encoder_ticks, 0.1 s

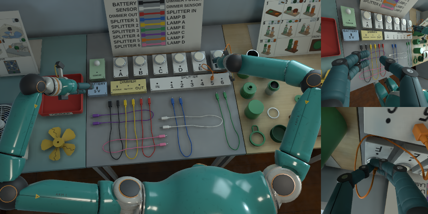R joints 129 60 -118 97 -111 46 155, 665 -199 71, 55 -4 -83, -18 97 -16, 0, tips 0 -8 144, 12 -2 143, -12 12 147. L joints 88 114 -49 103 -47 71 -79, 480 366 277, 32 -47 -82, -16 -88 44, 21, tips 0 19 145, 12 -18 147, -12 -18 147. Torso joints 390. Base. Camera -16 144 1270, 37 -4 -93, -9 -100 0
3519,2734,709,3150,783,2573,3812,0,0,-8,144,12,-2,143,-12,12,147,3047,3349,1487,3220,1514,2855,1151,21,0,19,145,12,-18,147,-12,-18,147,390,0,0,2048

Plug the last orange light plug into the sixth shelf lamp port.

3518,2734,708,3150,783,2573,3812,0,0,-1,142,12,-1,143,-12,-3,141,3047,3348,1487,3220,1514,2855,1151,21,0,19,145,12,-18,146,-12,-18,146,390,0,0,2048
